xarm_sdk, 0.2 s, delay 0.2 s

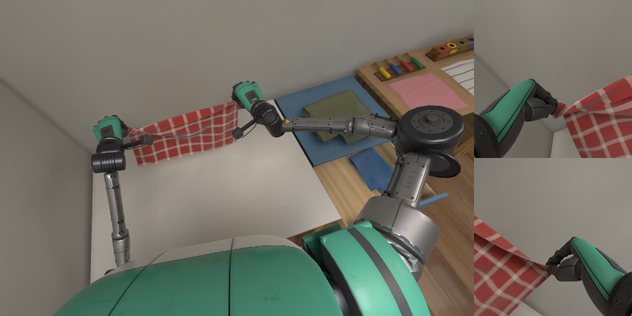R 615 -188 1149, 69 12 -72, 70 13 70, 0, tips 15 43 124, 22 50 126, 8 51 125, -13 47 122, -28 49 109. L 614 205 1153, 55 6 -84, -83 -11 -55, 0, tips 15 -48 124, 22 -53 126, 5 -49 126, -12 -47 122, -28 -49 109. Base. Camera 45 -62 1714, 51 -8 -86, -30 -95 -9
right.set_servo_cartesian([614.7, -188.5, 1148.7, 135.7, 0.3, 100.5])
right.set_gripper_position(0)
right.move_thumb(14.7, 43.5, 124.3)
right.move_index(22.2, 50.0, 125.6)
right.move_middle(7.9, 51.3, 125.3)
right.move_ring(-12.9, 46.9, 121.7)
right.move_little(-27.9, 48.6, 109.4)
left.set_servo_cartesian([613.5, 204.9, 1152.7, -146.7, -0.6, -82.7])
left.set_gripper_position(0)
left.move_thumb(14.8, -48.1, 124.1)
left.move_index(22.2, -52.7, 126.4)
left.move_middle(4.6, -48.5, 126.1)
left.move_ring(-12.5, -47.3, 121.5)
left.move_little(-27.9, -49.2, 109.2)
base.move(0.0, 0.0, 0.0)

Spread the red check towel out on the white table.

right.set_servo_cartesian([624.6, -188.4, 1130.6, 135.6, 0.3, 100.5])
right.set_gripper_position(4)
right.move_thumb(20.8, 83.5, 99.9)
right.move_index(18.3, 24.9, 112.1)
right.move_middle(4.6, 38.3, 118.2)
right.move_ring(-12.9, 46.8, 121.7)
left.set_servo_cartesian([624.8, 204.1, 1134.5, -152.2, -0.5, -67.3])
left.move_thumb(21.5, -88.4, 99.9)
left.move_index(18.3, -25.9, 113.1)
left.move_middle(5.1, -34.6, 118.2)
left.move_ring(-12.5, -47.2, 121.5)
base.move(0.1, 0.1, 0.0)
